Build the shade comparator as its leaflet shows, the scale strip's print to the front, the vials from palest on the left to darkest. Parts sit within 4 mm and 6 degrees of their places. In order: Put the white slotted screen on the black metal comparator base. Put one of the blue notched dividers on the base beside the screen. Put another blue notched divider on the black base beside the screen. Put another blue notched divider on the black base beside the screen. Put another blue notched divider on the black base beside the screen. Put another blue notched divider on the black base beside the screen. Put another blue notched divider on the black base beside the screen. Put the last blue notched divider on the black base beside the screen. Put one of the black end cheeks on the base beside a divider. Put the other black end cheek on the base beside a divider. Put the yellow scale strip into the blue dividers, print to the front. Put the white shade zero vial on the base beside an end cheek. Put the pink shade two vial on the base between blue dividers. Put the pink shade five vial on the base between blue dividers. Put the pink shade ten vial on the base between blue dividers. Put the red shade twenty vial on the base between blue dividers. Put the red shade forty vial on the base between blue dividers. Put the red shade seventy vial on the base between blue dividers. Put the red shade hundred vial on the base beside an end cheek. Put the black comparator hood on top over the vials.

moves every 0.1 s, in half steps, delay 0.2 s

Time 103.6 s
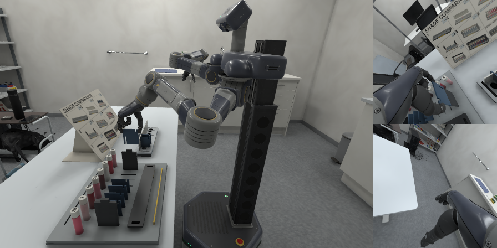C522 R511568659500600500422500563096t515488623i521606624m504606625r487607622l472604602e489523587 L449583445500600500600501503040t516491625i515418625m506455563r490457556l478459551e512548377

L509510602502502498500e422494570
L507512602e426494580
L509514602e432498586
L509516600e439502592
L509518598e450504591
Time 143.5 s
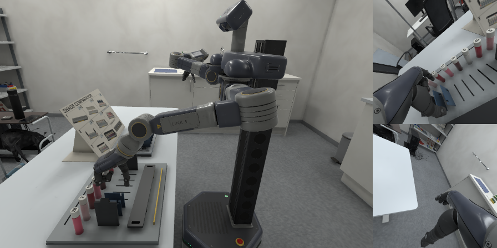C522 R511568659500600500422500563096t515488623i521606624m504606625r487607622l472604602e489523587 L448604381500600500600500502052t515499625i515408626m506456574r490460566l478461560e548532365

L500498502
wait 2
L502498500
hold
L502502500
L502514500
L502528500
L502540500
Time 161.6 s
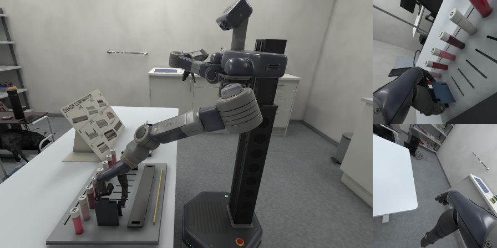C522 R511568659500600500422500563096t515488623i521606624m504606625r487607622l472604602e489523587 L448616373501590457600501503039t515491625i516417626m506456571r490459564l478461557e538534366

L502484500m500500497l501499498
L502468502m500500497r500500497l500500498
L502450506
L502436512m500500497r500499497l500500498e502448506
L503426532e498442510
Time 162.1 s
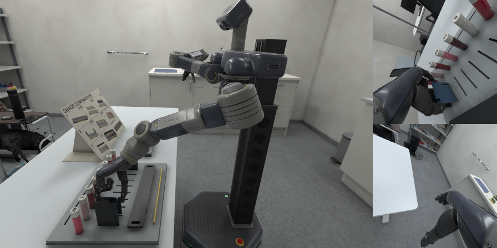C522 R511568659500600500422500563096t515488623i521606624m504606625r487607622l472604602e489523587 L448609374501590457600501503039t515490624i516417626m506456567r490459560l479460554e539529367

L503424552m500500497r500499498l500499498e496464508
L504432572e486492506
L504444584t502480498m500499498r500499498e472516503
L504456592
L505468596e444512512
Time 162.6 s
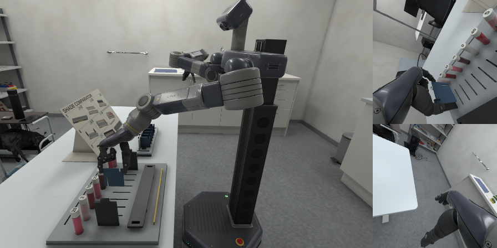C522 R511568659500600500422500563096t515488623i521606624m504606625r487607622l472604602e489523587 L448591390500590457600501503039t515490624i516417626m506456563r490458557l478459551e536523368

L505474600e431520518
L503480600e421510530
L503486600e415496542
L505490602e413496550
L505492604e412502556
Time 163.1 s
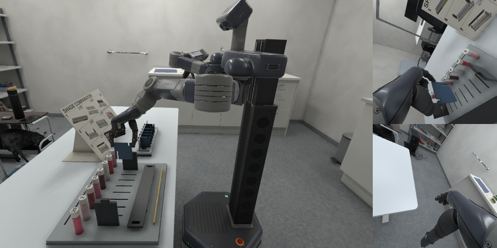C522 R511568659500600500422500563096t515488623i521606624m504606625r487607622l472604602e489523587 L449584418501590457600501503039t516490625i516417626m506455563r490458556l478459551e517525375

L505496602e414488572
L505500602e420484578
L505500602e424498586
L503502602e430508590
L505504602e440508590
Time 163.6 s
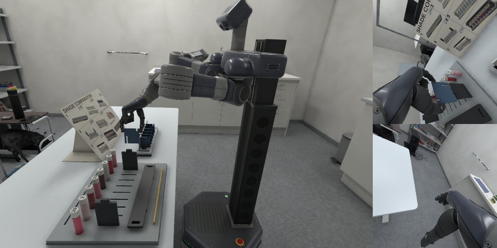C522 R511568660500600500422500563096t515488623i521606624m504606625r487607622l472604602e489523587 L449583447501590456600501503039t516490625i516417626m506455563r490458556l478459551e494523394

L505506600e447512595
L505506600e455514597
L505508602e463516601
L505508602e473514601
L505508600e481516600
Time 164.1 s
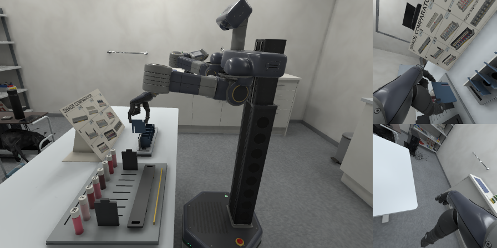C522 R511568660500600500422500563096t515488623i521606624m504606625r487607622l472604602e489522587 L450585476501590456600500503039t516490625i516417626m506455563r490458556l478459551e480526421

L505508600e489516600
L505510600e497516600
L505510600e505518598
L505510600e513518598
L505512600e521516599
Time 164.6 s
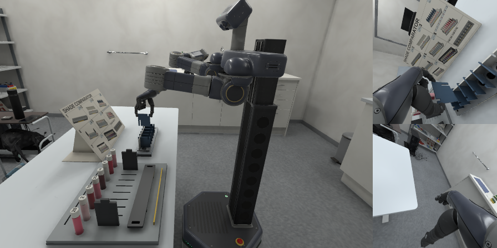C522 R511568660500600500422500563096t515488623i521606624m504606625r487607622l472604602e489522587 L451588505501590456600500503039t516490625i516417626m506455563r490458556l478459551e478530450

L503512596e529516599
L506514590e537514597
L504514578
L502514562
L503516540
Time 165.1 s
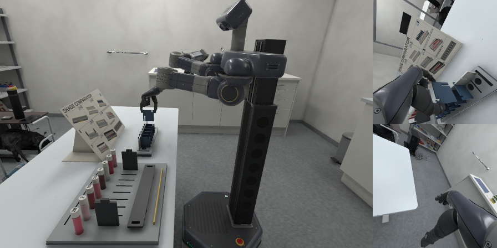C522 R511568660500600500422500563096t515488623i521606624m504606625r487607622l472604602e489523587 L451592531501590456600500503039t516490625i516417626m506455563r490458556l478459551e486535477

L503516520
L502508506
hold
L502498498
hold
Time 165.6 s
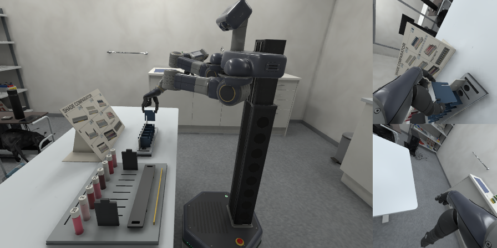C522 R511568660500600500422500563096t515488623i521606624m504606625r487607622l472604602e489523586 L451595538501590456600501503039t516490625i516417626m506455563r490458556l478459551e490538483

hold
hold
hold
L502498496
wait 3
L502502496502500500500
L504506496
L504512496
L502518498
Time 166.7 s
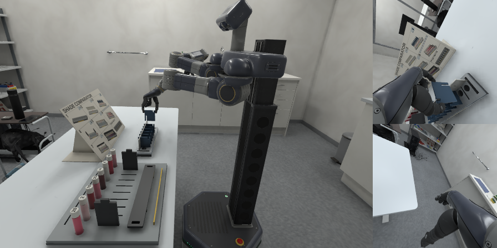C522 R511568660500600500422500563096t515488623i521606624m504606625r487607622l472604602e489523587 L451596537501590457600501503039t516490625i516417626m506455563r490458556l478459551e490538482

L502520498
L502520498
L502518498
L502516498502500500500
L502512498
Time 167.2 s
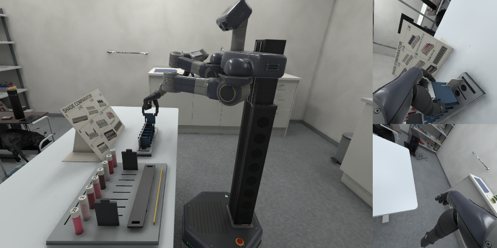C522 R511568660500600500422500563096t515488623i521606624m504606625r487607622l472604602e489523587 L451601537501590457600500503039t516490625i516417626m506455563r490458556l478459551e490541483

L502510496t503480498i501519498r500499500
L502506498
L502504498
L502504498
L502504498
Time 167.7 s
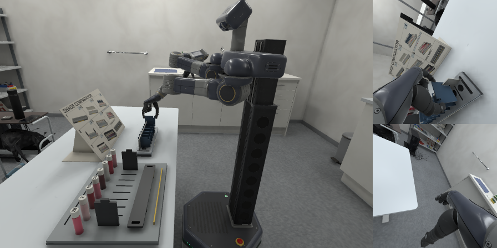C522 R511568660500600500422500563096t515488623i521606624m504606625r487607622l472604602e489523587 L451604537501591458600500503039t517491625i515417626m506455563r490457556l478459551e490543483

L502504498t500480498
L504504498
L502504498
L502504498
hold
